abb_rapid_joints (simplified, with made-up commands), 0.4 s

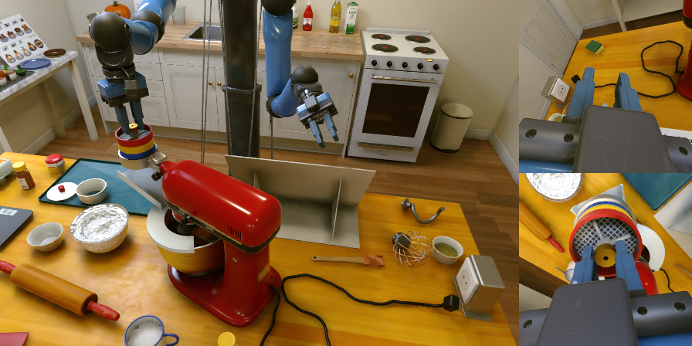R joints -22 78 32 0 -110 140, 703 40 399, 0 0 -100, -88 47 0, 25. L joints 32 6 130 0 -66 -35, 533 494 360, 80 49 -34, 26 -80 -54, 27. Torso joints 838. Base. Camera 1335 586 837, -76 -26 -60, -33 94 1
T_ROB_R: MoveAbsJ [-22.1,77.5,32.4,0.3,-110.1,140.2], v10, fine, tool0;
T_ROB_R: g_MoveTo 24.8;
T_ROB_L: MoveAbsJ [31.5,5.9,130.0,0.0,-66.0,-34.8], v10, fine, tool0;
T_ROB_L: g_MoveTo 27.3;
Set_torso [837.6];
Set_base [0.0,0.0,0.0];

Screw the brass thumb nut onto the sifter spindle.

T_ROB_R: MoveAbsJ [-22.1,77.6,32.3,0.2,-109.9,154.5], v10, fine, tool0;
T_ROB_R: g_MoveTo 0.0;
T_ROB_L: MoveAbsJ [31.4,6.0,130.1,-0.1,-66.1,-34.8], v10, fine, tool0;
Set_base [-0.1,0.1,0.0];
